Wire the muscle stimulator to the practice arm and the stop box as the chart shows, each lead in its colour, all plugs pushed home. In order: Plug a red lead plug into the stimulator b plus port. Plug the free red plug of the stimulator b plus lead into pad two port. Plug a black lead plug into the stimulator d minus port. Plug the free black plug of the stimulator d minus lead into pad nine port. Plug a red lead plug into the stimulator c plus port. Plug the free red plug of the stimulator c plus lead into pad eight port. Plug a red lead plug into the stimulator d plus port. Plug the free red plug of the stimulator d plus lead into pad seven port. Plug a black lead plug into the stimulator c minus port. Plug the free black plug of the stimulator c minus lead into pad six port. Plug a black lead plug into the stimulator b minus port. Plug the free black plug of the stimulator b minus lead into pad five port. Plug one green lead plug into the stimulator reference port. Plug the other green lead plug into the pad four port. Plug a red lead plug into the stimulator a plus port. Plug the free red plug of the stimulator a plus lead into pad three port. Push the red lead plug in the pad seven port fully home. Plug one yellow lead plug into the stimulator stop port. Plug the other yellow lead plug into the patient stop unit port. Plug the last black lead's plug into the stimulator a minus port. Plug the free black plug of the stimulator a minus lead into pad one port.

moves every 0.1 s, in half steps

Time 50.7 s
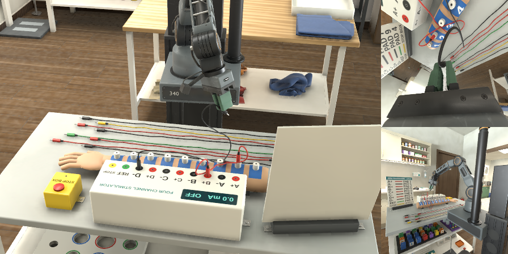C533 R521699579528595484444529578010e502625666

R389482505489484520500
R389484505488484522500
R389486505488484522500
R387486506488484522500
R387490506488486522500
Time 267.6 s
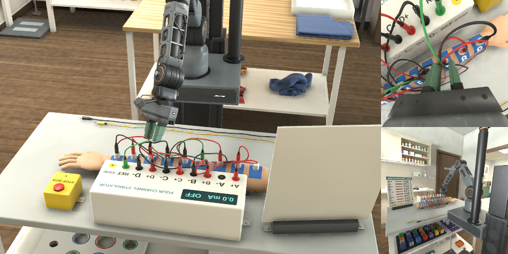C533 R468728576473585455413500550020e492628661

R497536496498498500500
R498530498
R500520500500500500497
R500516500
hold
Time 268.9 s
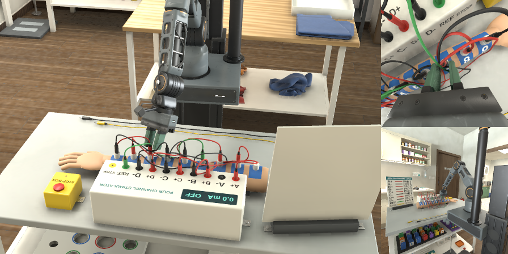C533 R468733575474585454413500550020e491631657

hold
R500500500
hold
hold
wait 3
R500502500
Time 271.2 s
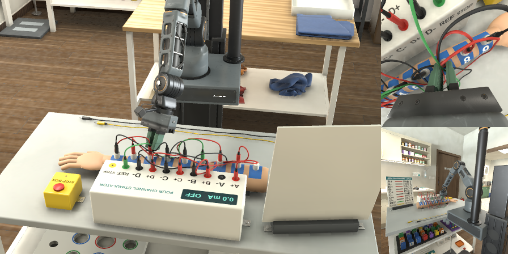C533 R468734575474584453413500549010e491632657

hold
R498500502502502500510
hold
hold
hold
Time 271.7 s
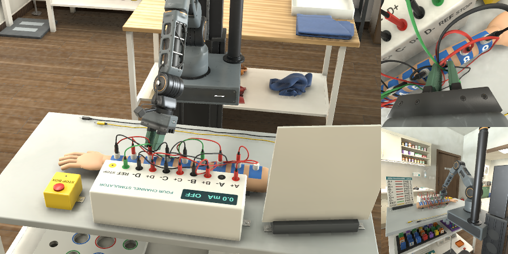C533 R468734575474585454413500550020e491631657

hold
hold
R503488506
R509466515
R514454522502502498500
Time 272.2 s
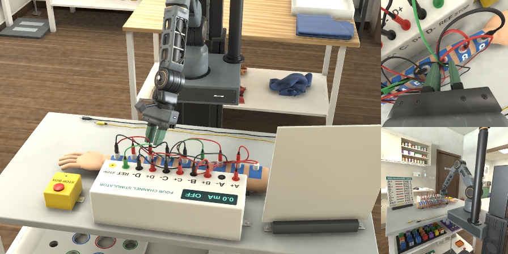C533 R469729578473585454413500550020e491629660

R523458528506506491500
R529466527508508486500
R532468529509508484500
R543470537511510482523
R566472553514514475500
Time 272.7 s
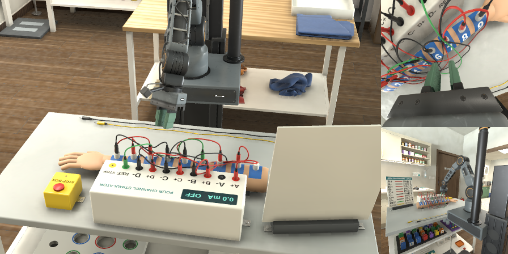C533 R479720587483591463418508557020e494623670

R584480562517516473500
R591488565519516470500
R592498563517516471500
R595502565517518471500
R596506562519518470500
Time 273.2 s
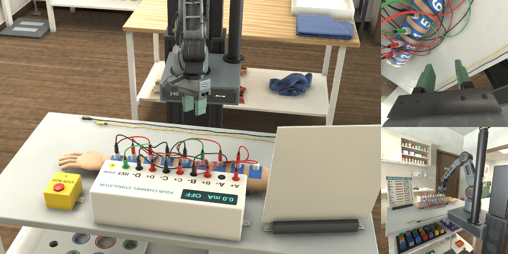C533 R504718604504598479432518571043e499618681

R598508560519518468500
R597510556519516468500
R600510551519516470500
R605512542519518470500
R606516536517518471500
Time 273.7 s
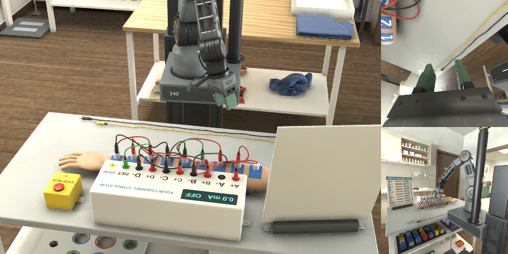C533 R531721617529595493450521584043e503617683

R607518530517518469500
R610518523519516468500
R610520513519516470500
R609522505517518471500
R608524499517518471500
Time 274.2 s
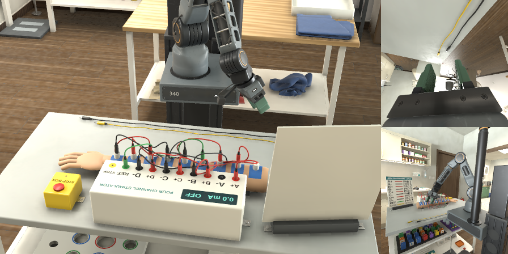C533 R561726622553585501470518594043e511621675

R609526495517518469500
R608530491517518469500
R606532491517518471500
R604538492517518471500
R598544493517518469500
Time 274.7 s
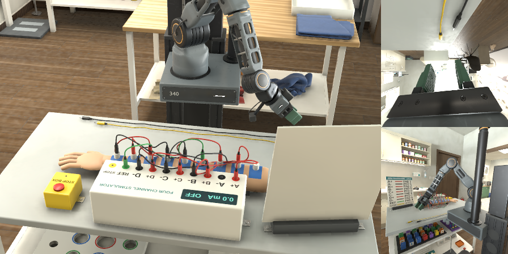C533 R590735620575566503489508599043e525632663

R584550493515516471500
R564554495514514475500
R544552496511510482500
R524542500506506491500
R510528500501504496500
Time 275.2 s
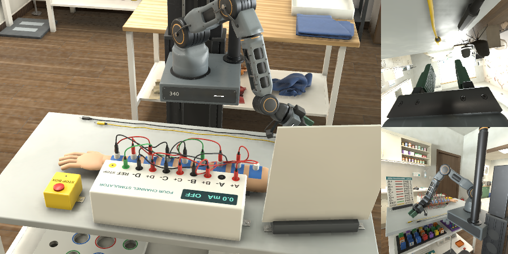C533 R603747619585553501499499600043e536647654

R502514502500502498500
R500504500
hold
hold
hold
R502514500500504500474
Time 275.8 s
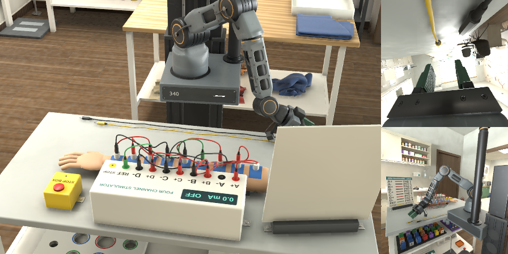C533 R603748619585552500500500600043e536648653

R504530497500508500500
R504538497500508500500
R502538498500506500500
R500530498500504500500
R500522498
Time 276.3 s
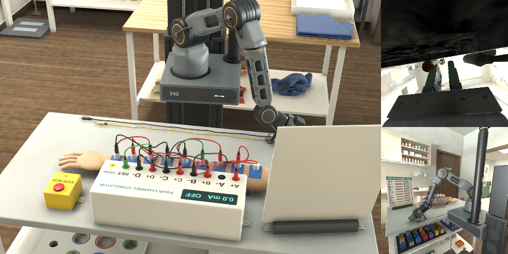C533 R604757618585552496505499600017e539655651

R500512500
hold
hold
R500500500500500500482
hold
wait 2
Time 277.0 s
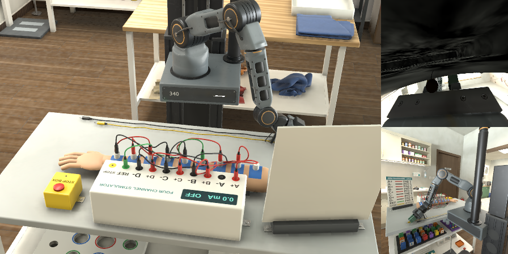C533 R604758618585552496505500600011e540656650

hold
hold
hold
hold
R488478502500500502500
R474454505499498504500
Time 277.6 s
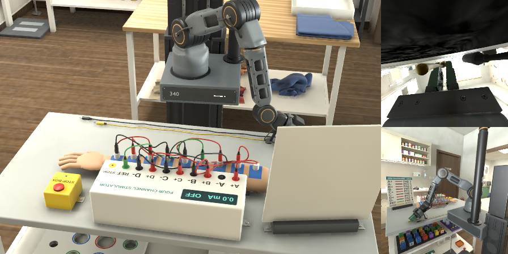C533 R602755618585553496505500600010e539654651

R456432506492492512500
R444422506487486519500
R432420504486484523500
R423426501486482523500
R414434499486482523500
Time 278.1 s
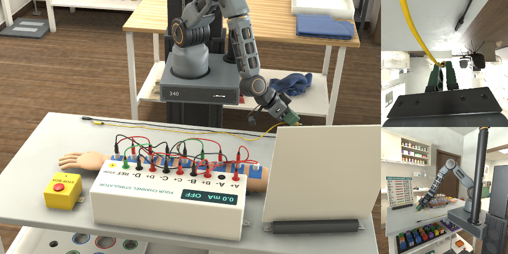C533 R585735619574567499491512599010e525634661

R408442496486484523500
R404450495486484523500
R401458491486482523500
R399464489486482525500
R394466488486484525500
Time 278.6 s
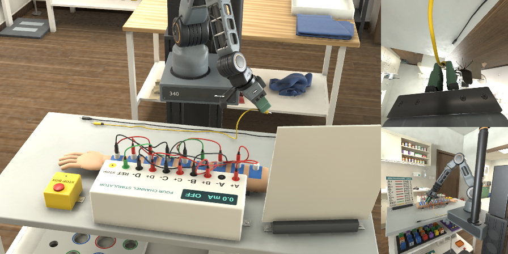C533 R558723617559581498473521594010e511622673

R394468488486484523500
R394470486486484523500
R392472487486484525500
R392470487486484525500
R394470484486482525500
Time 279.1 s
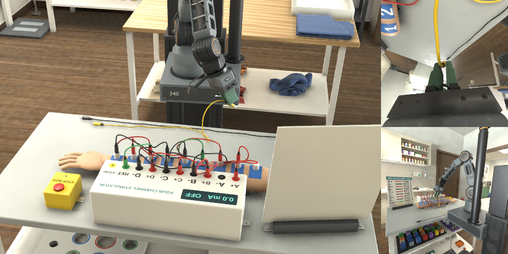C533 R529714614541591494455526585010e502617683

R393472480484482525500
R394474476484484523500
R395476470486484523500
R396480462486484525500
R396482453484484525500
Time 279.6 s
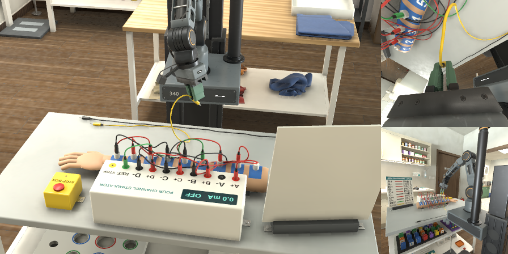C533 R501708606522596485437526573010e497616686

R399486447484484525500
R402488440486484523500
R409494433486484523500
R410496429484484525500
R415500424484484525500
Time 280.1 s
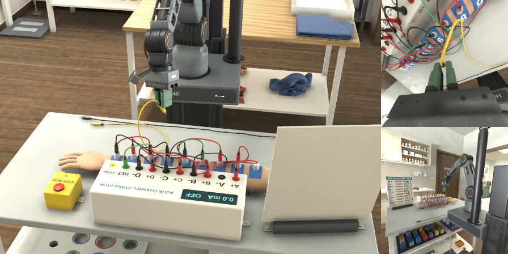C533 R476705590504596474422520560010e492619677

R417502421484484523500
R418504417484482523500
R419504419484482523500
R419510419484484523500
R421518419482484524500
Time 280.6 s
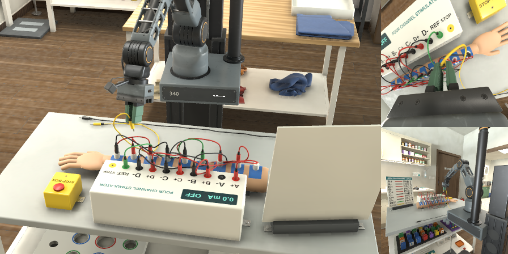C533 R454707568490591460411509544010e485628663

R428532423482484524500
R437544432484486523500
R456554449489490516500
R476556468494494509500
R491542485
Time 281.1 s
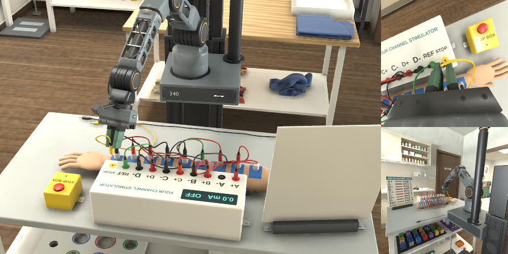C533 R442719555482585450406500535010e478640651

R499526492498498502500
hold
hold
R500500500
hold
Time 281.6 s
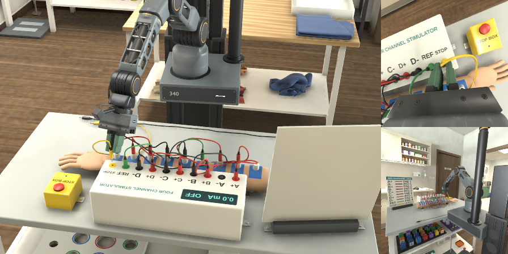C533 R442722554481584450406500535010e478642650

hold
R500502500
R500508500
R500512500
R500512500
R500510500
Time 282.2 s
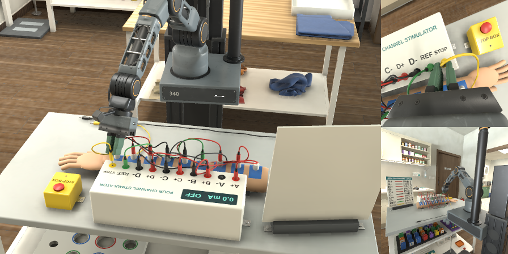C533 R442724554481585450406500535010e477643649

R500512500
R500512500
R500512502
R500512502
R500514500
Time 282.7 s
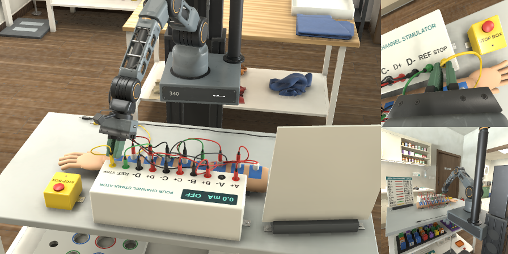C533 R442726554481584449406500535010e477643648

R500516500
R500516500
R500520502
R500524502
R500526502
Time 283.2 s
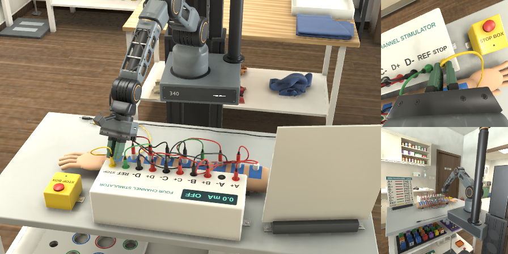C533 R442728554481583448406500535010e477644648

R500528500
R500526502
R500532502
R500536502
R500502498502500500500
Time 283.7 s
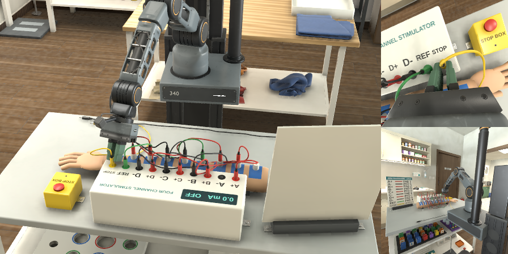C533 R442729554481583448406500534011e477645647

R500502500
R500502500502500500500
R500502500502500500500
hold
hold
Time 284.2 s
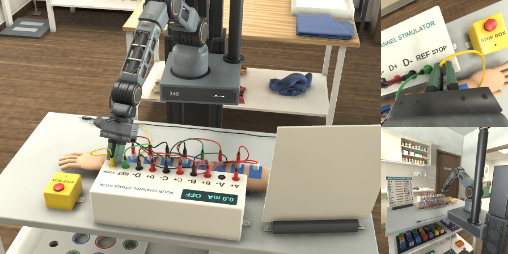C533 R442729554481584449406500535010e477645647

R500502502504500499500
hold
hold
R500502502502500500510
hold
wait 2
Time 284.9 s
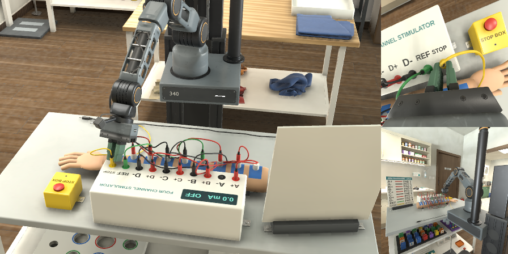C533 R442729554481584450406499535014e477645647

hold
hold
R502498502
R504480510
R505456519502498500500
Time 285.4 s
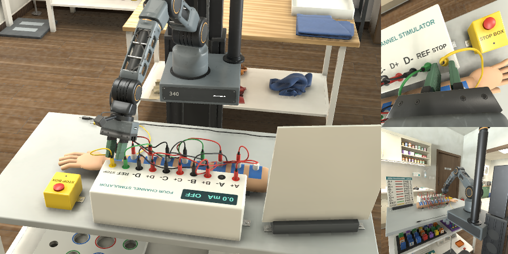C533 R442727555481585450406499535020e477643648

R506446533511490506500
R506448546520482511500
R506456556525478514500
R501464565525478516523
R498474569527478516500
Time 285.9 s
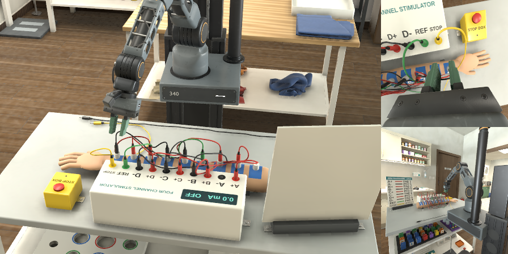C533 R444715570478591463403484517020e481633658

R497482574527478516500
R497490574527478514500
R495494576527478514500
R493498576527476516500
R493500576527476516500
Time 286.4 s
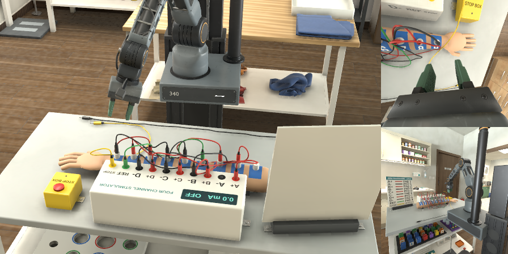C533 R442713590472594481405469490043e483625667

R493502574527478516500
R493502574527478516500
R491502577527478514500
R491502577527478514500
R491504575525478516500
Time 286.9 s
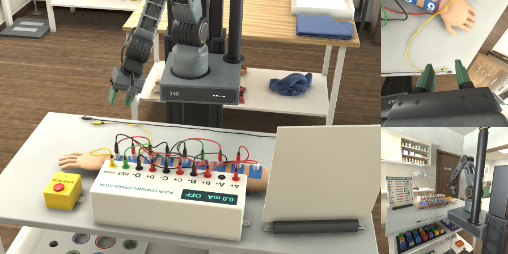C533 R440713610461592496415463463043e486621676

R492504572525478516500
R493504574527478516500
R489506573527478514500
R486508571525478514500
R486510570525478516500
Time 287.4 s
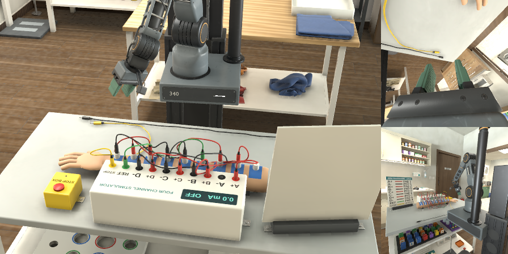C533 R438715628449586507429463440043e489617684

R484516570527478516500
R479520567527480514500
R474528561525478514500
R471534554525478516500
R467544542525478516500
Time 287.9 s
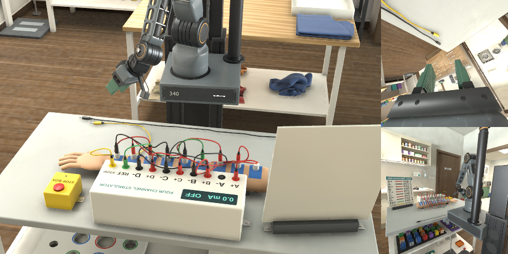C533 R431722646434574515451473417043e488617685

R463550531525478516500
R461554523525478514500
R463556519525478514500
R464558516525478516500
R468558514525478516500
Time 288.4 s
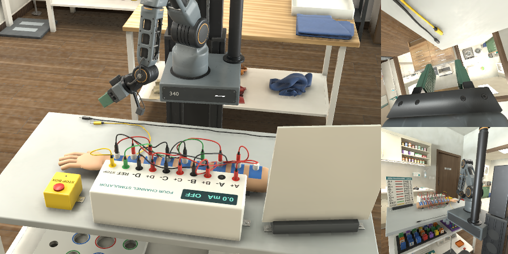C533 R420737652421560516473489404043e476626670

R473552509522482512500
R478544504518484511500
R484538501512490508500
R490530502505496503500
R494516501
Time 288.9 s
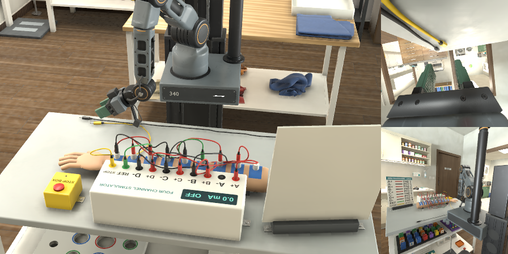C533 R416748653416553514483500402043e467638659

R498504500
hold
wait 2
R492508501500492500474
R486516500500484500500
R484524499502478500500
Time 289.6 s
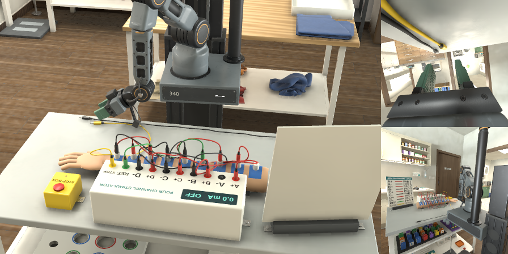C533 R414750654415553510488499401043e464640659

R486528498500476500500
R492530499500482500500
R496528499500490498500
R498522498
R500518500500498500500
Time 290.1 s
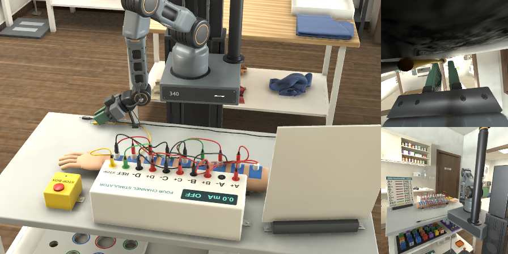C533 R412757653415553499502500400017e457646657

hold
hold
R500500500
R500500500500500500482
hold
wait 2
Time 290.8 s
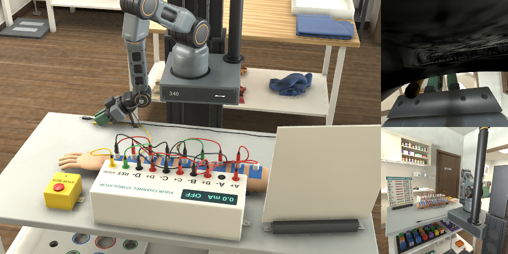C533 R412758653415553498502500400012e457647657

hold
hold
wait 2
R500478500500502498500
R502454500497504496500
R504438497490510490500
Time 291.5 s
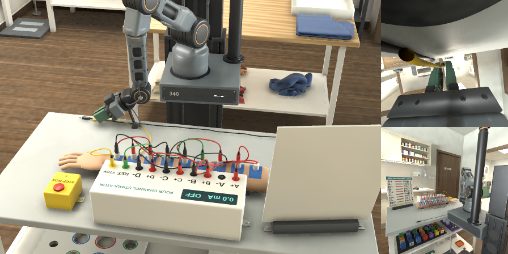C533 R412753653416554499501499400010e459642660

R501432496483518483500
R501430492480522479500
R502430487480522479500
R502432477480520479500
R499434470478520479500
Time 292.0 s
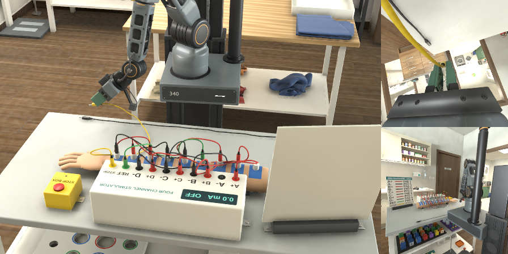C533 R413735650427568502481483403010e473624676

R497440462478522479500
R498444456478522478500
R497450448480520477500
R496454444480520479500
R495462438480522479500
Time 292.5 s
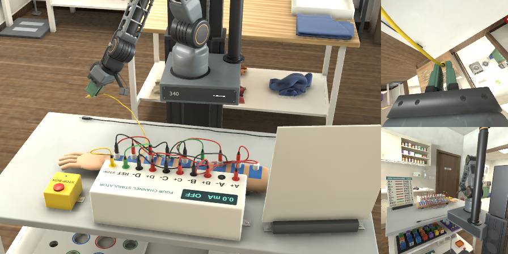C533 R412720638442582500459471414010e479619683

R496468432478522478500
R494476430478520478500
R493480428478520478500
R493486426480522477500
R493490426480522479500
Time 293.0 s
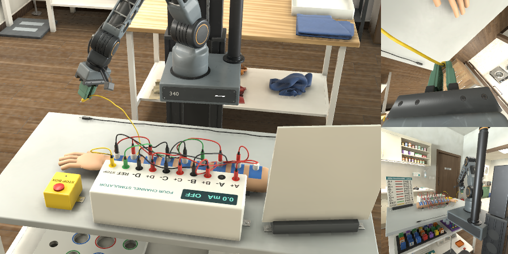C533 R410713618460591493436466431010e476623678

R491492424478522479500
R491496424478520479500
R490498422478520479500
R491500424478520479500
R491502424478522478500
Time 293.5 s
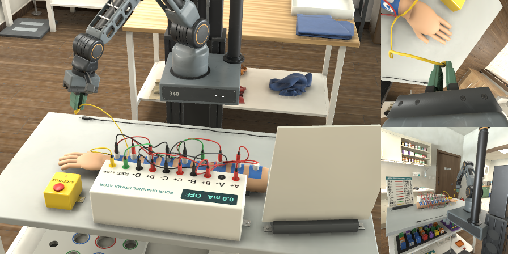C533 R408712598475595480418469452010e468630668

R491504424478522478500
R491508424478520479500
R491514426478520479500
R489520427478522479500
R489526429480522479500
